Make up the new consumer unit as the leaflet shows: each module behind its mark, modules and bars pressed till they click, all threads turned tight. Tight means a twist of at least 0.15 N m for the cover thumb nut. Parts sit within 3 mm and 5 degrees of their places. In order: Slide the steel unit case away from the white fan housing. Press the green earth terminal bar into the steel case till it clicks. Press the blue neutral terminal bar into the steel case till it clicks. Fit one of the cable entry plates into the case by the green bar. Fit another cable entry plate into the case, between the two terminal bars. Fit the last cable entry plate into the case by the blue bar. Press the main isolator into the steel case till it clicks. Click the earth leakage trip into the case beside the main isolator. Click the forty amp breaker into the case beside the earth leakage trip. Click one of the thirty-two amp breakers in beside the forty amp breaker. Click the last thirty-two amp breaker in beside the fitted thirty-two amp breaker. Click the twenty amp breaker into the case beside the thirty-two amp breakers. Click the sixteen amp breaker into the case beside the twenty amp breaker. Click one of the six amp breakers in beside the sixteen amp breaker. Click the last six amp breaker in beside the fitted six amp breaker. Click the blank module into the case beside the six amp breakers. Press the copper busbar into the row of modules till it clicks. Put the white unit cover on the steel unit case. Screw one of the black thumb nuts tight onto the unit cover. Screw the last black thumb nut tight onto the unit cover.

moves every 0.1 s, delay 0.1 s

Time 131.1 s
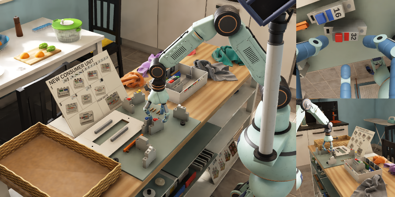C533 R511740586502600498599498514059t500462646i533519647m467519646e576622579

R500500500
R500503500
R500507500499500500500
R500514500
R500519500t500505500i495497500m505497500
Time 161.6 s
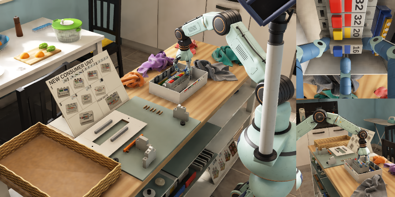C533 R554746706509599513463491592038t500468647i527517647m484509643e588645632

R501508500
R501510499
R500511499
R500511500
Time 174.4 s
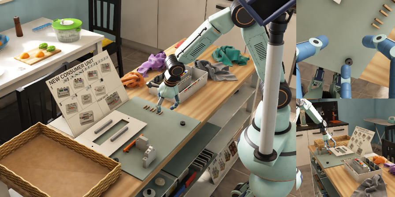C533 R515732589483596521554491584059t500462647i532518647m467519647e589613573

R481501442502484502500
R480501441503484501500
R480501440503484501500
R481501442503484502500
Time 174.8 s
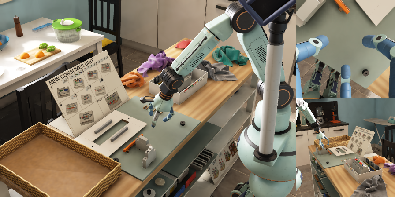C533 R506732563476595521532487594059t500462647i532518647m467519647e583616563

R482503445504485502500
R484508452503487501500
R487513461502489501500
R492514477501494501500
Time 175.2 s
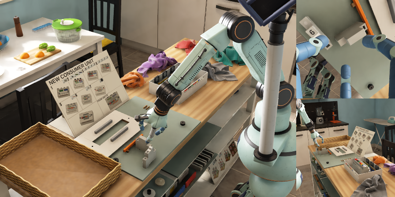C533 R498735540470593521511482598059t500462647i532518647m467519647e577622553

R497511492500498501500
R500507499
hold
hold
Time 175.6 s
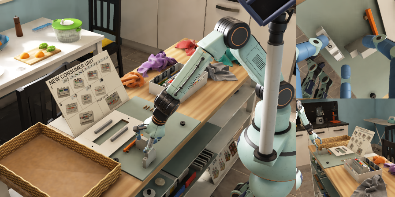C533 R497739536469593521508481598059t500462647i532518647m467519647e575623551

hold
R500503500
R500507500
R500514500
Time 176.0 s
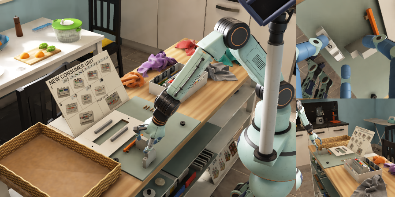C533 R497740536469593521508481598059t500462647i532518647m467519647e574624551

R500519499t500507500i494497500m505497500
R500517499t500513500i489494500m510494500
R500511500t500513500i489494500m510494500
Rt500501499i499499499m502498499
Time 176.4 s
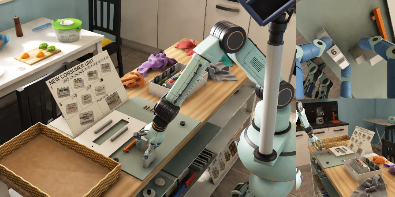C533 R497747536469593520508481598045t500470648i524514647m472519648e571627550

R500503501t500503498i498499498m505493497
Rt500506496i495497496m509489495
Rt500509497i492496497m510489496
R500500500i495497498m509489496
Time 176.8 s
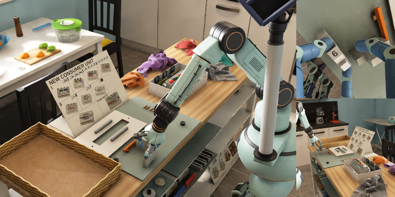C533 R497748536469593520508481598040t500469646i519511644m474519646e571627550

R500495500
R500488500m508489496
R500477500
R501467502500501500500
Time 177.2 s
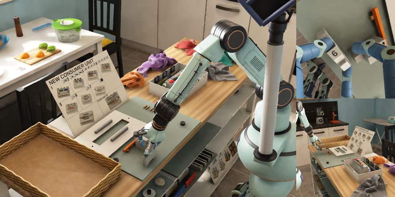C533 R497742536468593520508481598039t500469646i517510643m474518646e574625551

R503460509500503500500
R505458517499505499500
R510464530498508499500m507488496
R514472542498511498500
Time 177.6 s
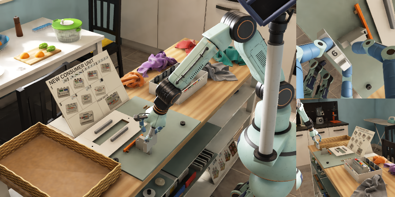C533 R500725544470593521515483597039t500469646i517510643m474518646e584616557

R516483550497513498500
R518493555497515498500
R519498557498515498500
R519499558498515498500
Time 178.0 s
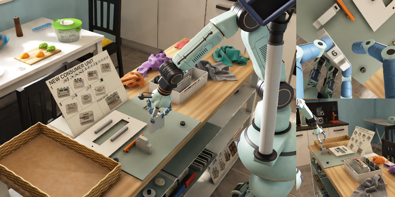C533 R508721568477595522535487593039t500469647i517510643m473518646e592611567

R519500557498516498500
R519500557499516498500
R518500557499516498500
R518499558499516498500
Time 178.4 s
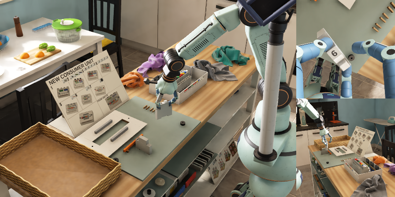C533 R516721590484596523553488584039t500469647i517510643m473518646e595610573

R519500558500516498500
R519500557500516498500
R519500558501516499500m507488496
R519500559501516499500
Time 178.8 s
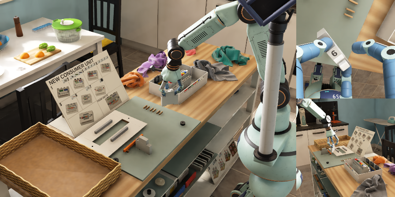C533 R526721618493597525574488566039t500469647i517510643m473517646e598610582

R519500558501515498500
R519500558501515498500
R519500557502516499500
R518500558503516499500
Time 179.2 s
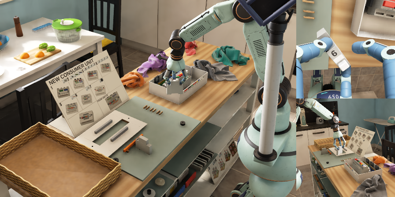C533 R535721644501597526587487547040t500469647i517510643m472517646e596612590

R518500558503516499500
R518500558502515499500
R519500559503515498500
R519500559504516498500
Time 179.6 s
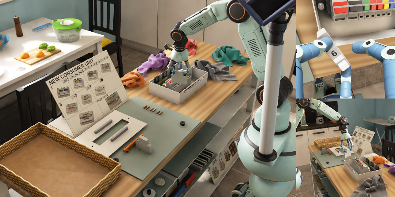C533 R544721670509596527596484525040t500469647i517510643m472517646e593617601

R518501558504516499500
R518501557504515499500
R519501558504515499500
R518501555504514499500
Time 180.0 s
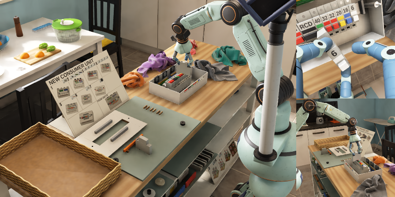C533 R553721695517595528598482500040t500469647i517510643m472517646e591626615

R516503550505513500500
R513506542504511500500
R508508526503507499500
R503508513502503499500
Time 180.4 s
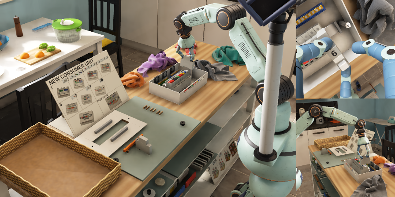C533 R559723713522593529597482483040t500469647i517510643m472517646e590636626

R500504504
R500501500501500500500
hold
hold
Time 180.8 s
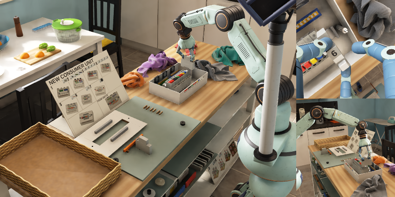C533 R560724714523593530597482483040t500469647i517510643m472517646e590637626

R499503500
R498508499500499500500
R498515499
R499521500500499500500
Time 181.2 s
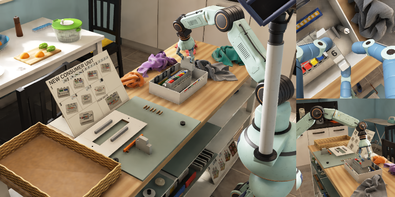C533 R559728714523593530597482483040t500469647i517510643m472517646e589638627

R500524499
R500525499
R499522499
R499520499
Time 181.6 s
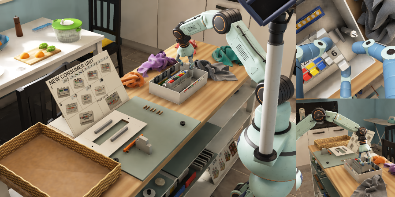C533 R559739713523593530597482484040t500469647i517510643m472517646e587642629

R500517499
R500516499
R500512500
R500509500
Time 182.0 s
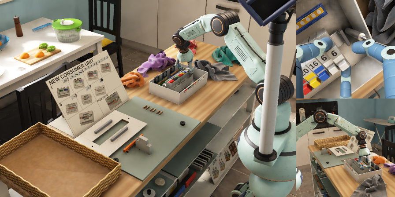C533 R558745713522593530597482484039t500469647i517510643m472517646e586645631

R501509499
R501511499
R501512499
R501513499m506487498
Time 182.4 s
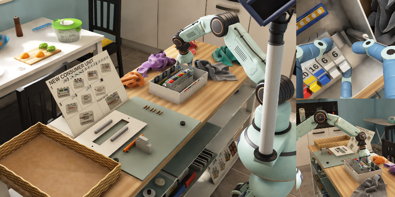C533 R558747713522593531597482484039t500470646i517510643m473518645e586646631

R501512499
R502512499m509491498
R502512499
hold
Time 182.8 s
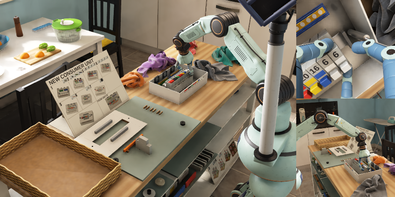C533 R558748713521593531597483483038t500471645i517510643m474520645e585646631

hold
R502506499t500505499m507492498
R502499498t500502500m502497500
R502485498t500499500i501501500m499501500
R500472495499498499500t500498499i503502500m498502500
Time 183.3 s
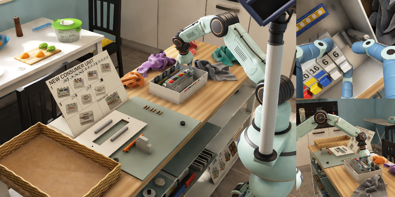C533 R558747713522593530597482483040t500469646i517510643m473520646e586644631

R493469479497496502500t500497499i505503501m496503500
R485479462494493504500t500495500i511506502m495501500
R480489451493491505500i511506503m497498501
R478496445492491505500t500497501i509505502m498497501
